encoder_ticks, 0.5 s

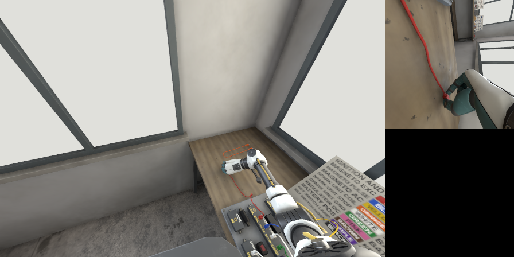R joints 14 33 73 84 -72 -135, 497 -352 15, 66 13 -74, -20 98 0, 2, tips 15 34 124, 16 56 126, 6 45 65, -10 41 58, -22 41 53. Torso joints 442. Base. Camera 84 -41 738, 75 -19 -63, -25 -97 -1
2203,2428,2879,3003,1227,513,2,15,34,124,16,56,126,6,45,65,-10,41,58,-22,41,53,442,0,0,2048

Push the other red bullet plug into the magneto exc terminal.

2210,2455,2988,2939,1167,739,0,16,42,122,17,49,123,6,45,64,-10,42,57,-22,41,51,442,0,0,2048
